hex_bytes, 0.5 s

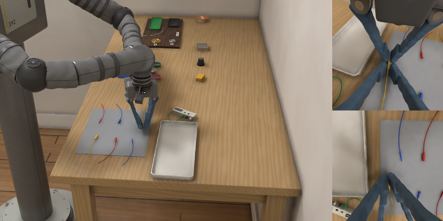R -76 882 1311, 0 100 0, -99 0 -11, 1. L -79 893 1347, 12 67 -73, -99 6 -11, 8. Camera 1722, 0 53 85, 100 0 0

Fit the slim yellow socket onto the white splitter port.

800800800800800800E84800800800800800800FFF
